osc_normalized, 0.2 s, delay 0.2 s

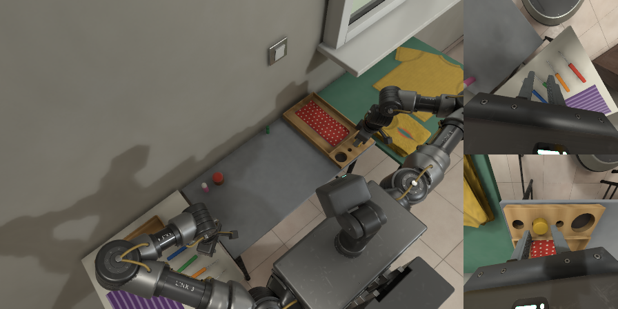R 356 -494 838, 19 5 -98, -23 97 0, 40. L 359 253 933, 0 0 -100, -59 81 0, 26. Base. Camera -7 277 2083, 46 -22 -86, -60 -79 -12

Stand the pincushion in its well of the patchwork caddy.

[0.109, 0.222, 0.073, 0.001, -0.006, 0.034, 0.19, 0.000, 0.000, 0.000, 0.000, 0.000, 0.000, 0.53, 0.000, 0.000, 0.000]
